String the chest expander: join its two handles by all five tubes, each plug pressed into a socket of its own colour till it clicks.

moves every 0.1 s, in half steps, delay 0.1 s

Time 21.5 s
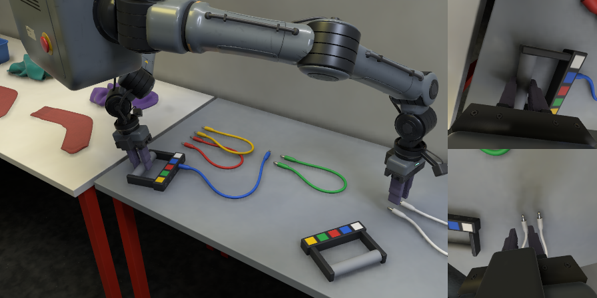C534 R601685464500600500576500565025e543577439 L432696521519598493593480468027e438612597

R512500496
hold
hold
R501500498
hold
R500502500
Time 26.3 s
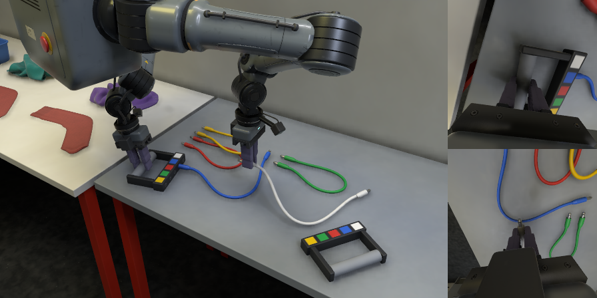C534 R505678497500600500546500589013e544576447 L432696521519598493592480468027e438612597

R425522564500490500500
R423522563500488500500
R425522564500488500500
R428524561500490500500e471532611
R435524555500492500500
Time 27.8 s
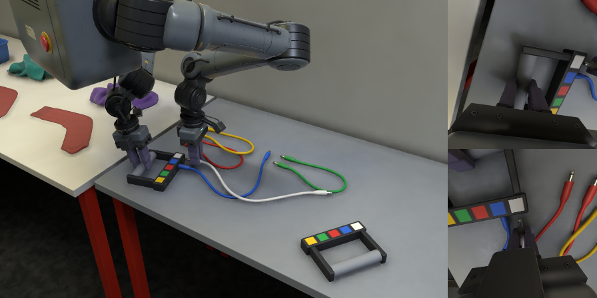C534 R472694523500600500533500594013e532595493 L432696521519598493592480468027e438612597

R489510507
R486510508500498500500
R487504506
R487500506
R487500506
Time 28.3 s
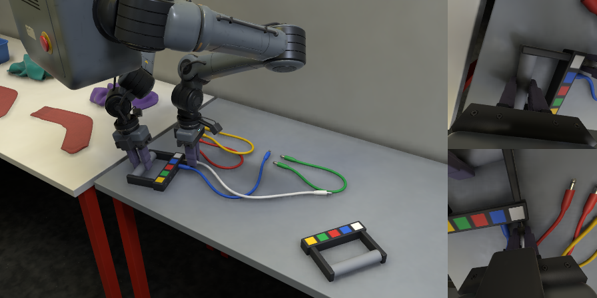C534 R469696525500600500532500595013e530597496 L432696521519598493593480468027e438612597

R484500509501498503500
R479502511
R476502512501496503500 L503500499
R475502516502496505500
R470502517502496505500
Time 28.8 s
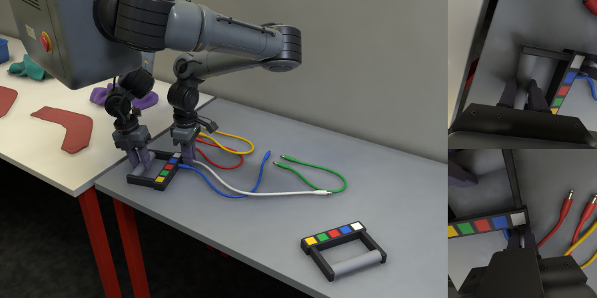C534 R466696527500600500530500595013e528598499 L432696521519598493593480470027e438612597

R469502514502496505500
R474502512
hold
R481502506502500505500
hold
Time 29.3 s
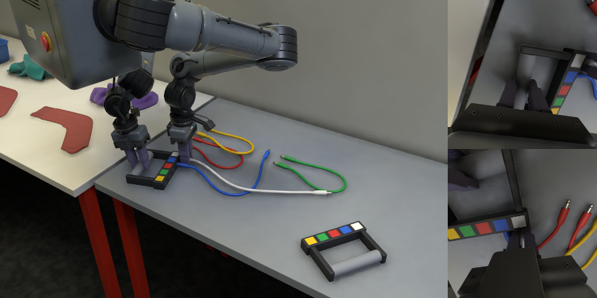C534 R464696529500600500527500596013e526599501 L431696521518598494594481471027e437612597

hold
R487502500500502504500
R495500496500506504500
R502500490501508503500e508496490
R509500488500506500500
R511500487500506500500
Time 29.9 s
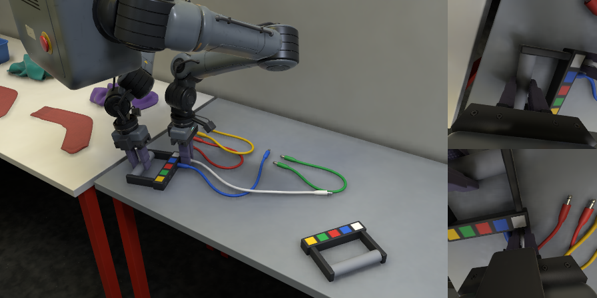C534 R465696527500600500531500595013e528598500 L432696521519598493593480469027e438612597

R511500489500506500500
R509500493
hold
hold
hold
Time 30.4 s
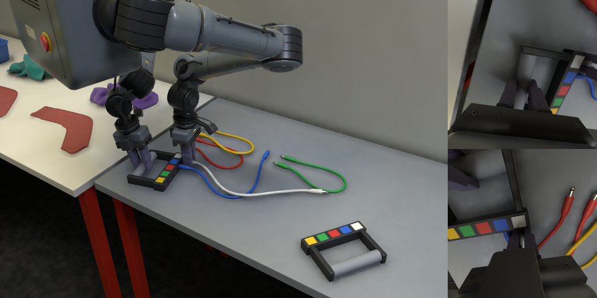C534 R466696525500600500534500594013e529598498 L433696521519598493592479467027e438612597

R504500500499500497512
hold
hold
hold
R503500499500500500500
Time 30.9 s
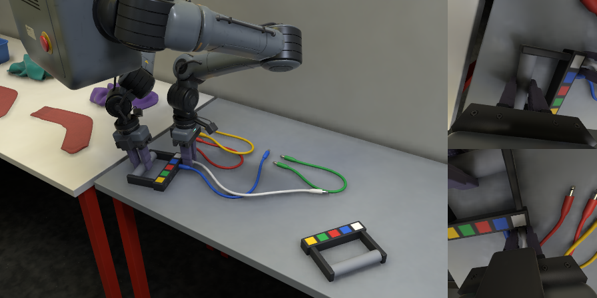C534 R467696525501600500534500594025e529598498 L433696521519598493592480468027e438612597

hold
R500498500
R500486500
R501470503
R503452516501504503500
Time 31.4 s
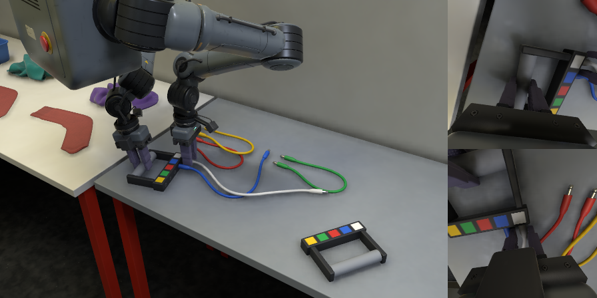C534 R467692525501600500534500594025e529596498 L432696521519598493592479468027e438612597

R501446532502510505500e508450518
R493466559503518510500e500452530
R487490581504522512500e491484524
R486500582506522513500e491504514
R489502570507520511500
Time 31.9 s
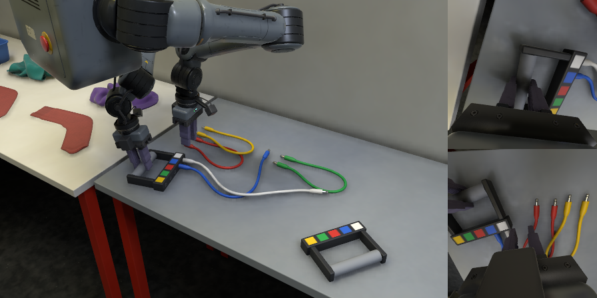C534 R465685542492600504549500587025e529589504 L432696521519598493592480468027e438612597

R492500550505514508500
R494500532502510505500
R497500514
R499500504
hold
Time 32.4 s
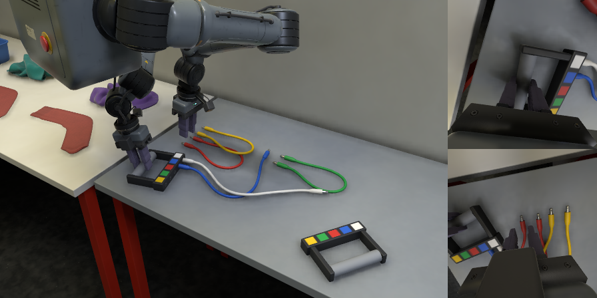C534 R464685550488599507556501583025e528590505 L432696521519598493592479468027e438612597

hold
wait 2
R505520498
R505538498
R503542497
R503540499
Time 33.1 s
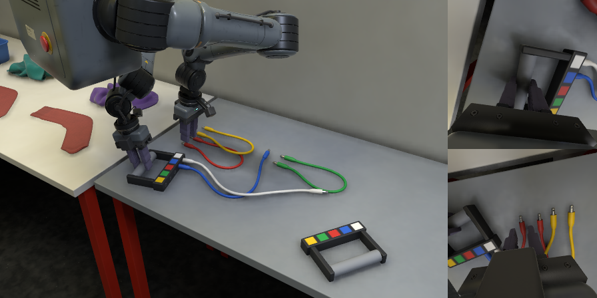C534 R464692550488599507556501583025e527594504 L432696521519598493592480468027e438612597

R503536499
R500530500
R500518500
hold
hold
